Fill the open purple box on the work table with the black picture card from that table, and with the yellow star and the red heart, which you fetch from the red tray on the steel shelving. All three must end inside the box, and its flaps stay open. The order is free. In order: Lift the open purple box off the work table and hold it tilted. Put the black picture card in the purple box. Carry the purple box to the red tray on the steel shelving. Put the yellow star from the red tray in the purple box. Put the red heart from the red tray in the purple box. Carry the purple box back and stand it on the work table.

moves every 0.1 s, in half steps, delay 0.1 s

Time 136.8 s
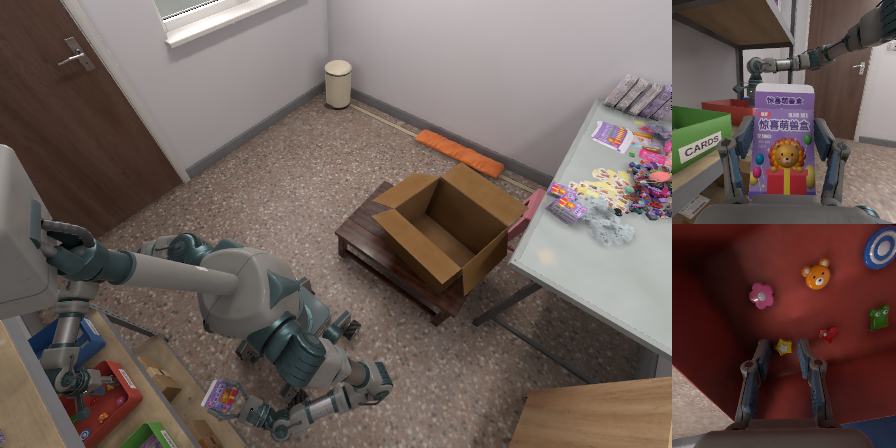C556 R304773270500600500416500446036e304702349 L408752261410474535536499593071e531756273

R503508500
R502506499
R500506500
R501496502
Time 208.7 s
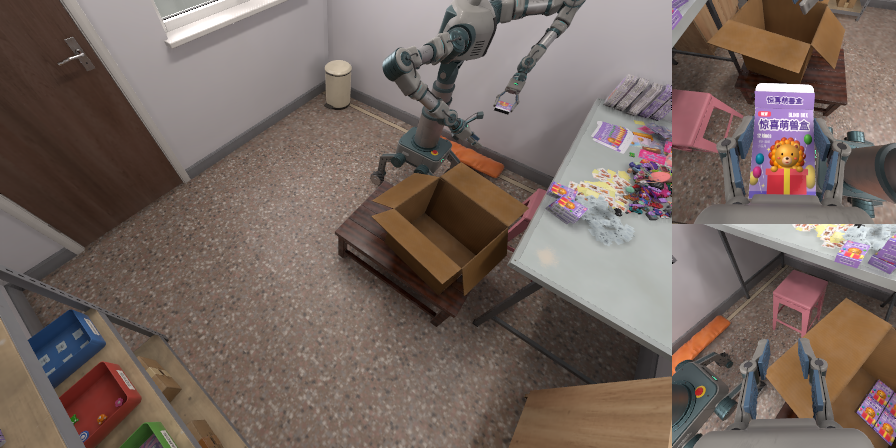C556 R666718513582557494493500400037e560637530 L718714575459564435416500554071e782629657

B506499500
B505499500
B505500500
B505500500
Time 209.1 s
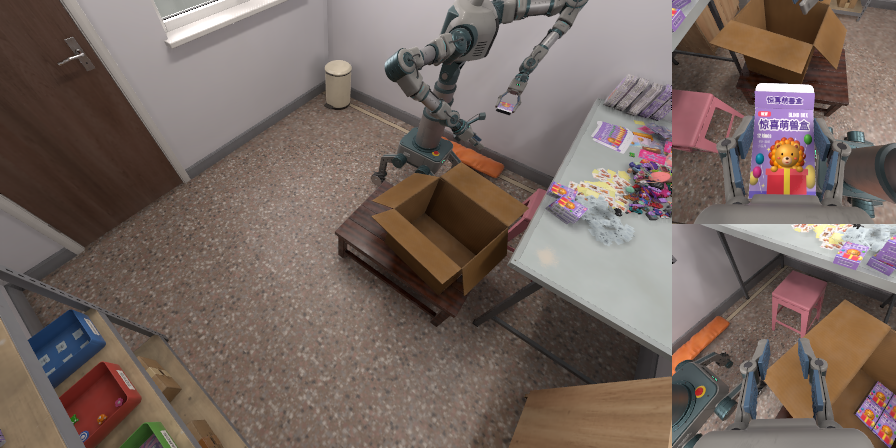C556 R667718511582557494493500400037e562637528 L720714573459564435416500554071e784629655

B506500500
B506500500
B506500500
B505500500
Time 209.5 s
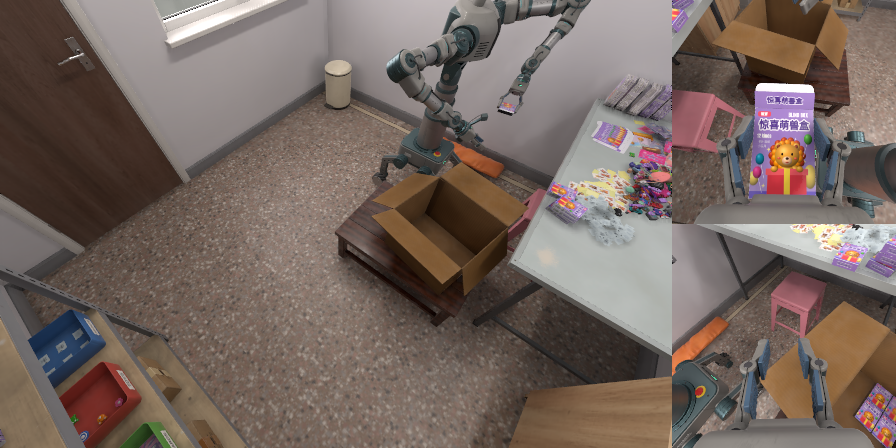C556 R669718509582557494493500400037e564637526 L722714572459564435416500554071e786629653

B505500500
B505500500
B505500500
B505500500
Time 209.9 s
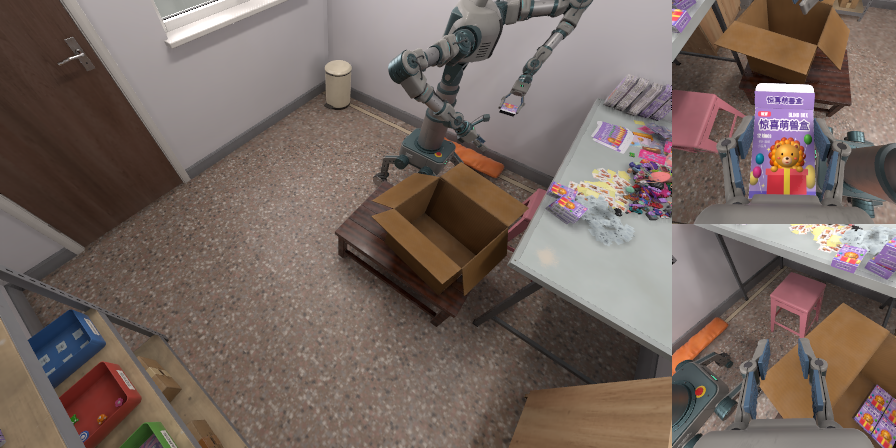C556 R671718508582557494493500400037e566637525 L724714570459564435416500554071e788629652

B504500500
B504500500
B504500500
B504500500
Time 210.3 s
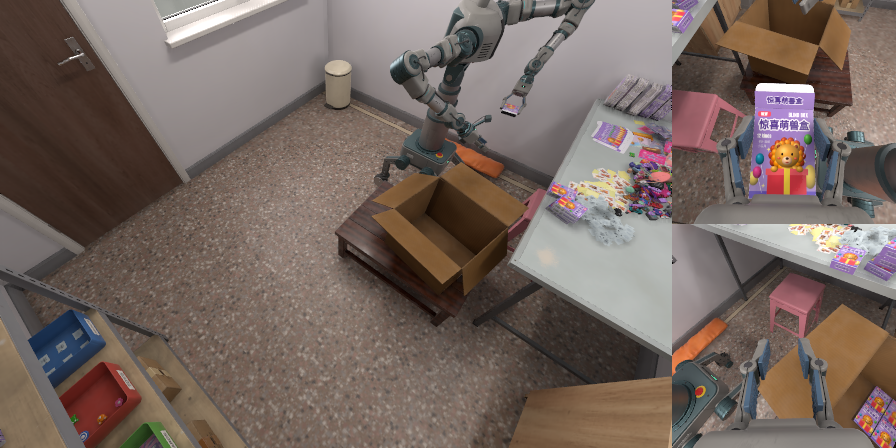C556 R672718507582557494493500400037e567637524 L725714569459564435416500554071e789629651

B504500500
B503500500
B503500500
hold
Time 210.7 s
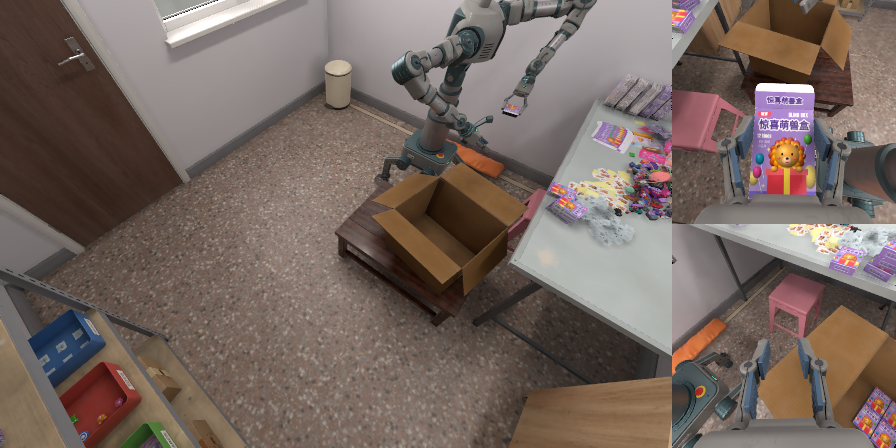C556 R673718506582557494493500400037e568637523 L726714568459564435416500554071e790629650

B502500500
B502500500
hold
B501500500
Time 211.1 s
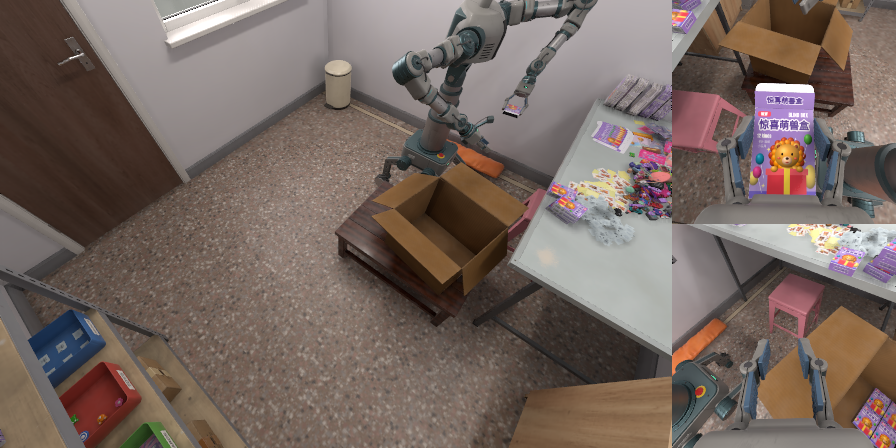C556 R674718505582557494493500400037e569637523 L727714568459564435416500554071e791629649

hold
hold
B504500500
B514500500
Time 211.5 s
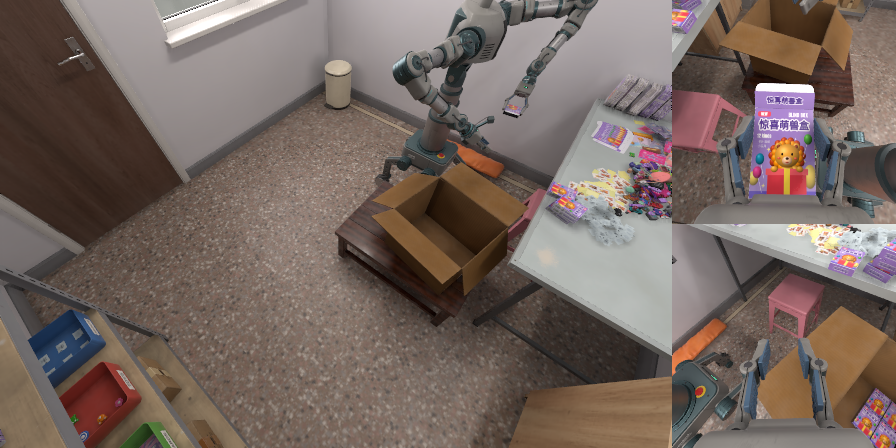C556 R674718505582557494493500400037e569637522 L727714567459564435416500554071e791629649

B527499499
B541499499
B551499499
B558500499
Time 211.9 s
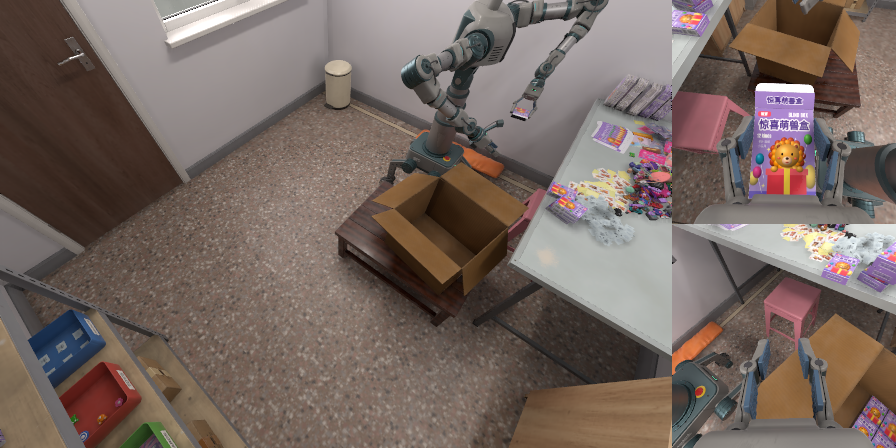C556 R686718494582557494492500400037e581637512 L739714557459564435416500554071e803629638

B561499500
B559499500
B553499499
B544500499
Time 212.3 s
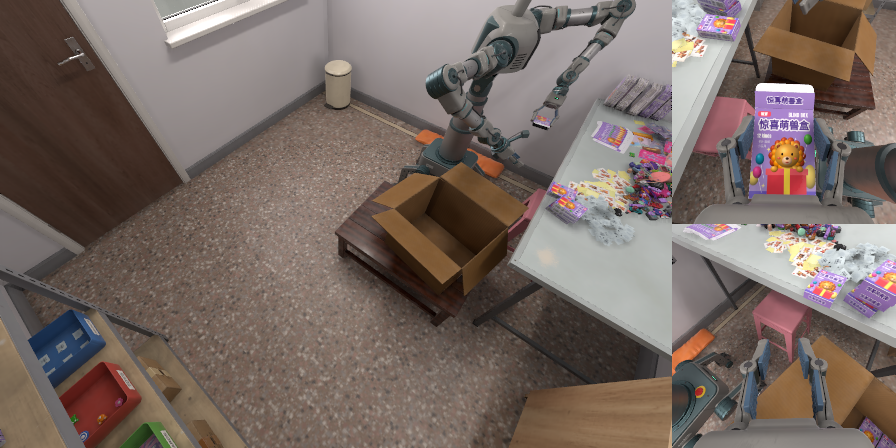C556 R706718478582558494492500400037e600637496 L758714540459564436416500554071e822629622

B532500500
B517500500
hold
hold
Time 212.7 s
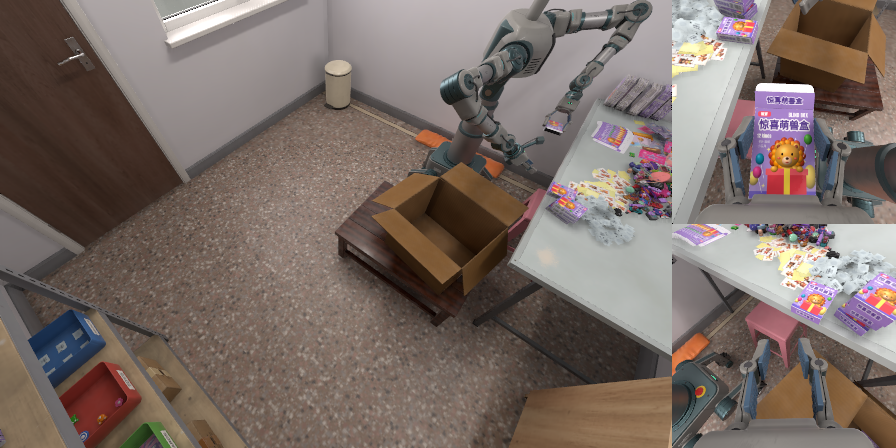C556 R712718472582558494492500400037e606636490 L765714535458564436416500554071e829629616

hold
hold
hold
hold
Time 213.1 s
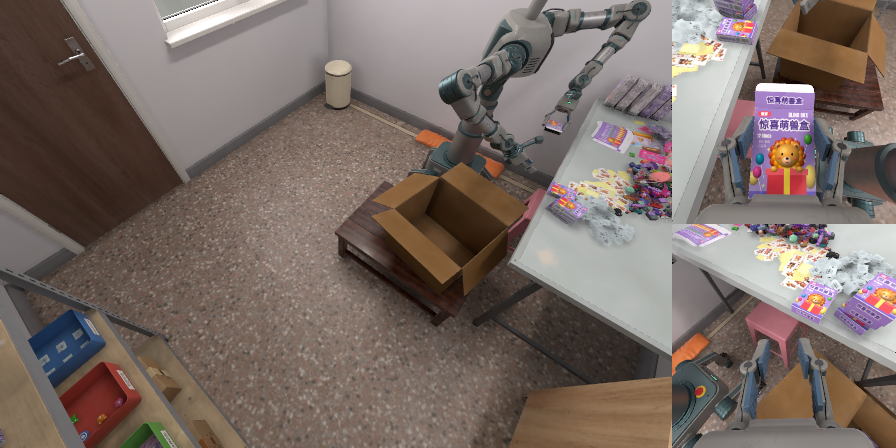C556 R712718473582557494492500400037e606637490 L765714535459564435416500554071e829629616

hold
L508498491
L520498477502498499500
L533500458506496498500
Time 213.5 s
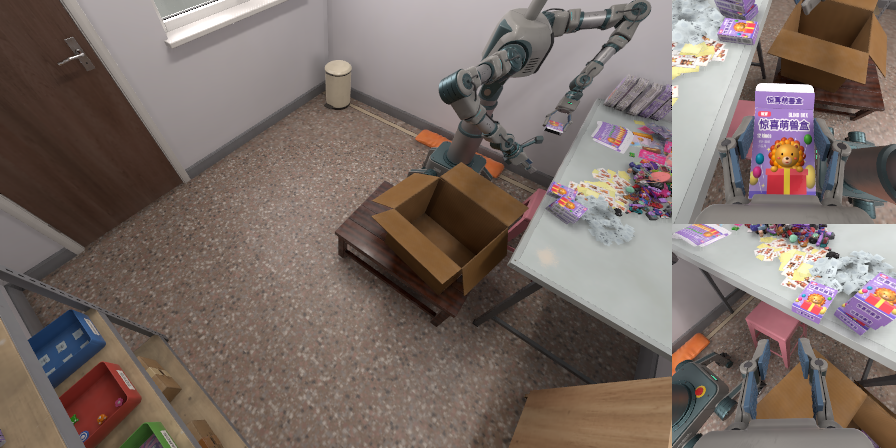C556 R712718473582557493492500400037e606637490 L767714532459565436416500554071e828628615

L545502441508496497500
L557506424508496494500
L567510414509494493500
L570514411509492493500
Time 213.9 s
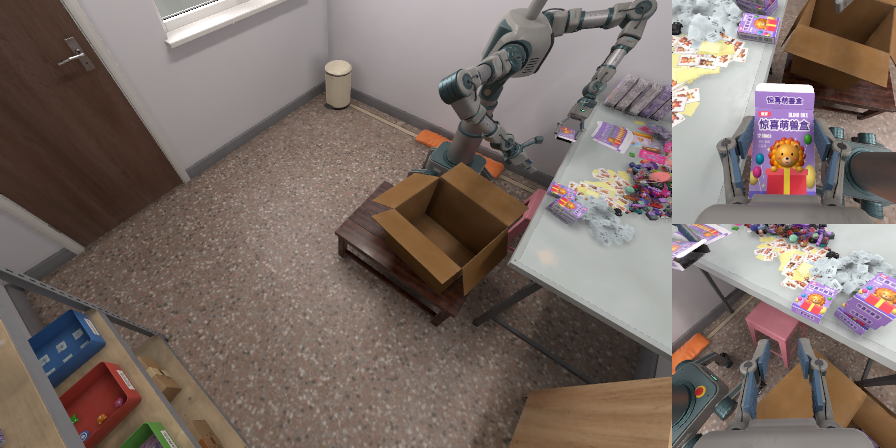C556 R712718473582557493492500400037e606637490 L778716516463570439414499551071e823623602

L570518411508492494500
L565524418508494494500
L557528427508494494500
L542534447
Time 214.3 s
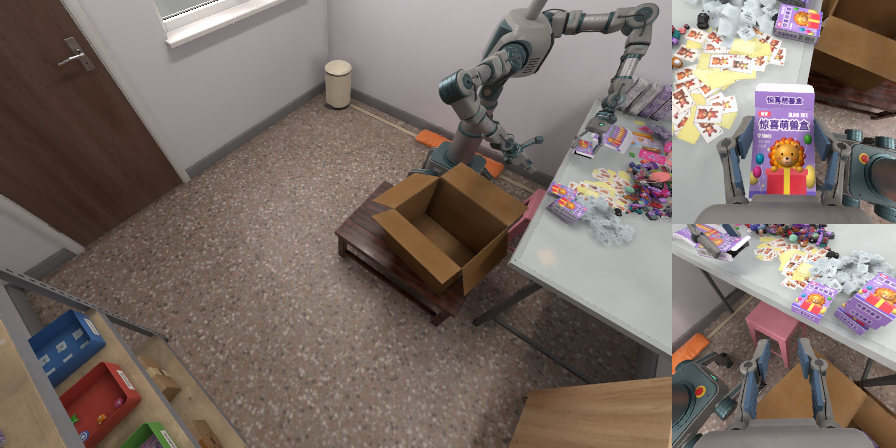C556 R712718473582557493492500400037e606636490 L792721498468575442412499547071e815625587

L528538465502496496500
L516540485
L508536497
L502524503
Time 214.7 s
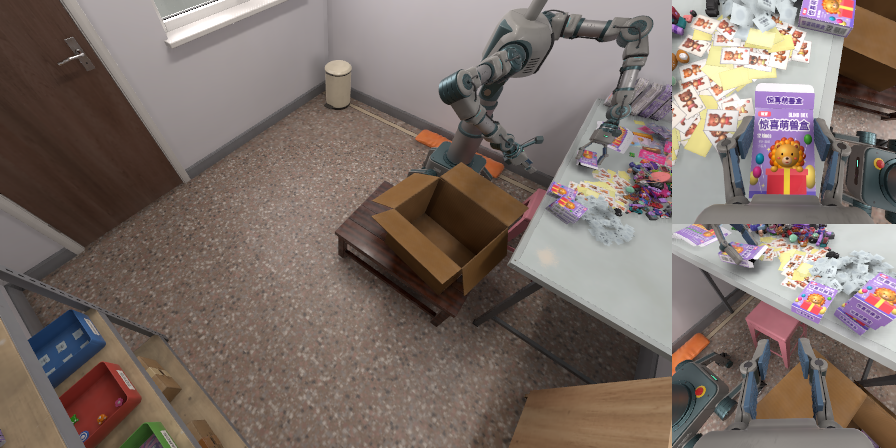C556 R712718473582557493492500400037e606636491 L796729492470576443411500546071e814633582

L500514503
L498506504
L498500504
hold
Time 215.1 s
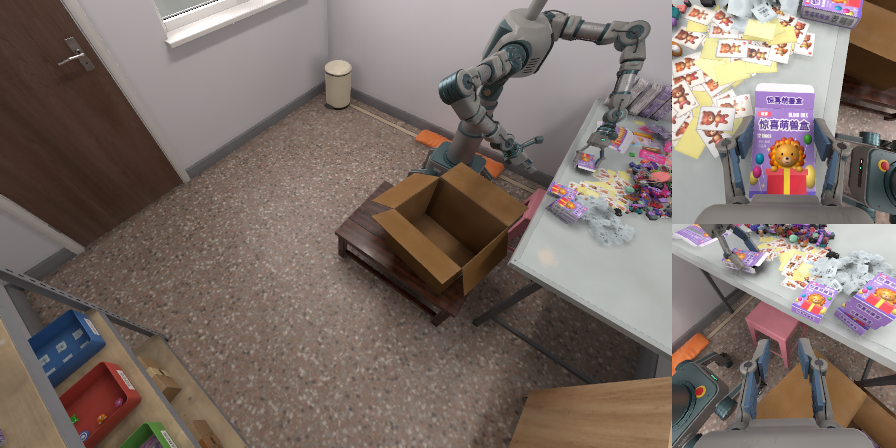C556 R712718473582557493492500400037e606636491 L796732492471576442411500546071e814635582

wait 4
L501496504
hold
hold
hold
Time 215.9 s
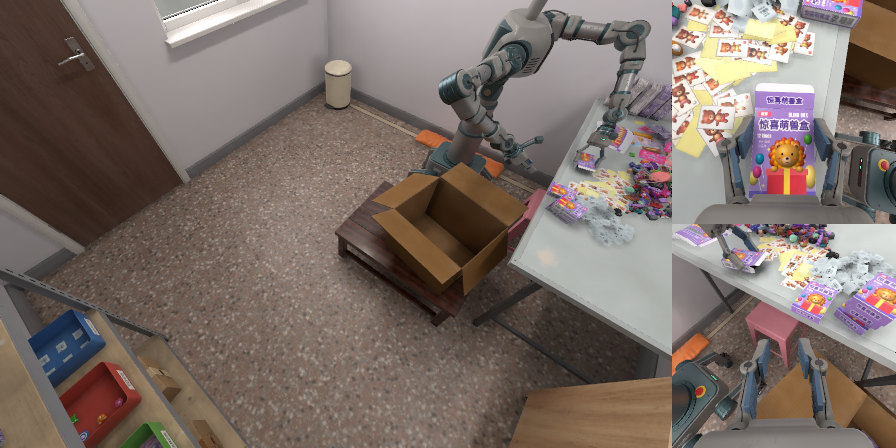C556 R712718473582557493492500400037e606636491 L796732492471576442411500546071e814635582

L498498501
L498502501
L498506501
L501506502
L501506502
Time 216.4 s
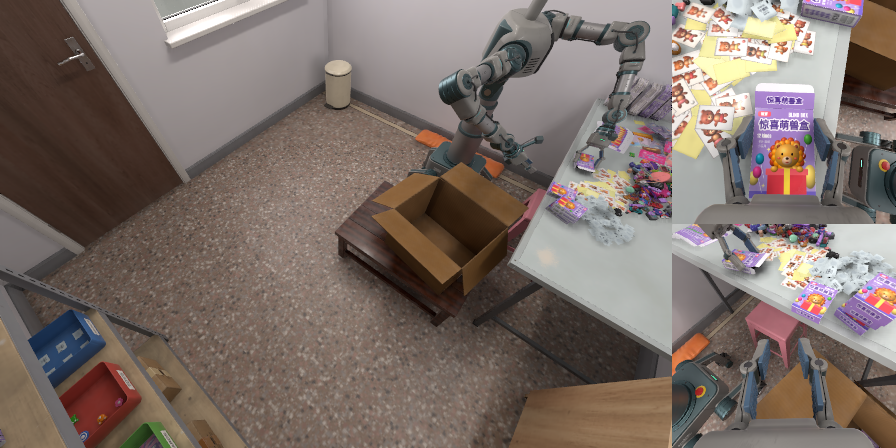C556 R712718473582557493492500400037e606636491 L796733492471576442411500546071e814636582

L500506503
L500496503
hold
hold
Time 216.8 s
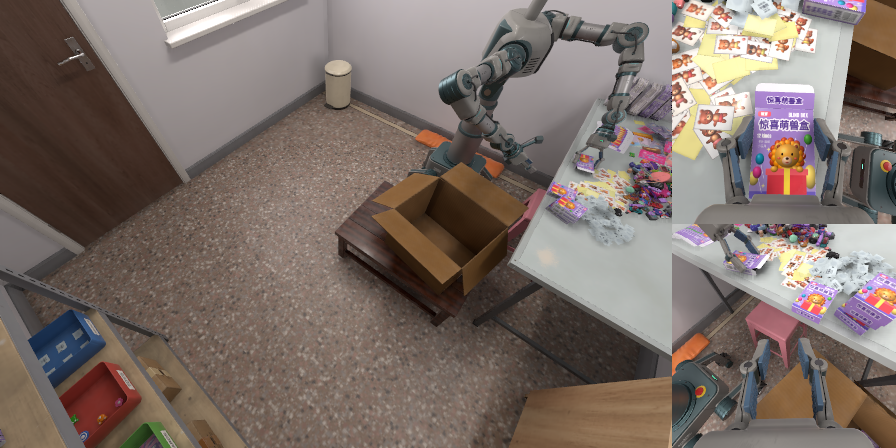C556 R712718473582557493492500400037e606637491 L796734492471576442411500546071e814637582

hold
hold
hold
L500498503500500500510
L500498503500500500508
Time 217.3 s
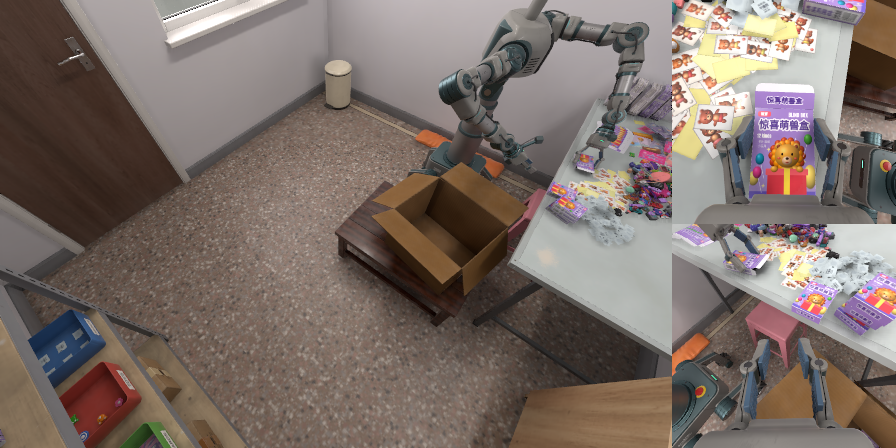C556 R712718473582557494492500400037e606636491 L796734492471576443411500546072e814637582

hold
L498496501
L498496501500500500512
L500496503
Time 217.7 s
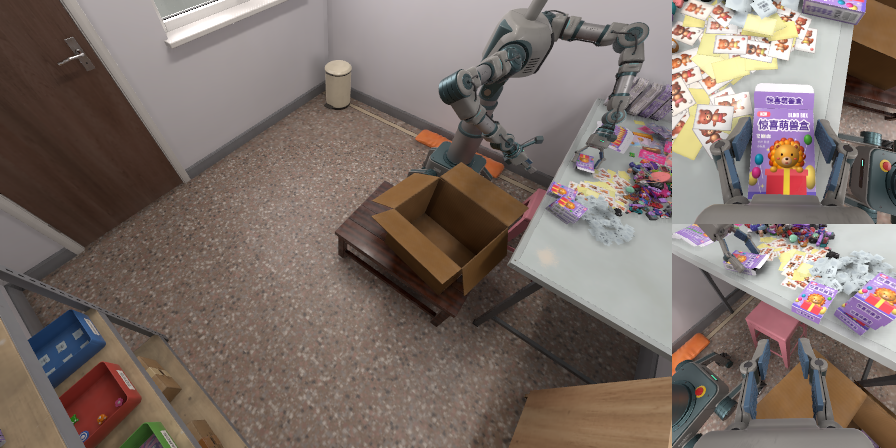C556 R712718473582557493492500400037e606636491 L796734492471576443411500546081e814637581

hold
hold
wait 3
L501492504
L502486509
